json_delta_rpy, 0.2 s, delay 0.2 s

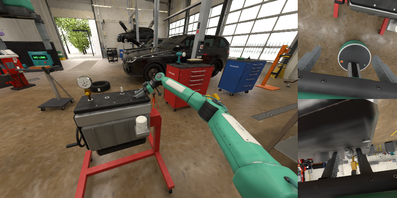R 796 -157 16, 14 83 -54, -99 17 0, 37. L 614 235 336, 0 0 -100, 0 -100 0, 110. Camera 142 -29 335, 84 -28 -47, -32 -95 0

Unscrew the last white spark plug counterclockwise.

{"right": {"position": {"x": 0.2, "y": -0.1, "z": 15.5}, "rotation": {"roll": -0.6, "pitch": -1.8, "yaw": 0.0}}}
